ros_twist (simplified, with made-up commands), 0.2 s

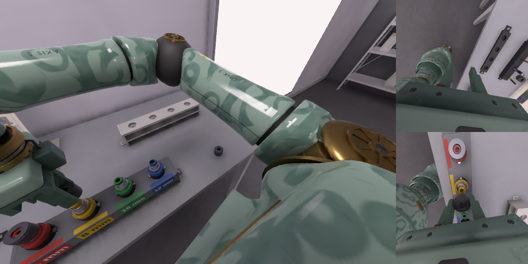R 403 55 1039, 0 0 -100, 100 -6 0, 34. L 309 399 1052, 0 0 -100, 100 -6 0, 35. Base. Head -46 46. Camera 149 -57 1310, 49 -50 -72, -72 -70 0

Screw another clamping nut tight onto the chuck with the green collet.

right_twist: {linear: {x: 0.000, y: 0.000, z: 0.000}, angular: {x: 0.00, y: 0.00, z: 0.00}}
right_gripper: {position: 0.000}
left_twist: {linear: {x: 0.000, y: 0.000, z: 0.000}, angular: {x: 0.00, y: 0.00, z: 0.00}}
left_gripper: {position: 0.035}
cmd_vel: {linear: {x: -0.050, y: -0.005}, angular: {z: -0.44}}
head: {pan: 0.00, tilt: 0.00}
